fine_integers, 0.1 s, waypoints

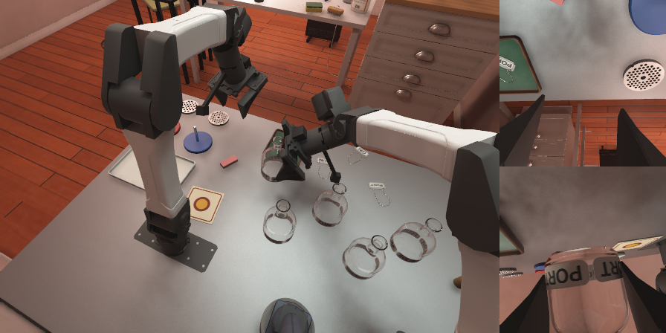R 334 140 60, -26 76 -59, -95 -32 0, 73. L 416 319 130, 32 -8 -94, 28 96 1, 75. Camera -86 40 605, 56 25 -79, 42 -91 0
33406,14025,5994,-19590,14077,9997,7270,41629,31879,12986,4050,27778,-509,7500

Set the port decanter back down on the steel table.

33056,14031,3936,-19517,14190,9992,6605,41640,31830,12942,4228,27834,-508,7500
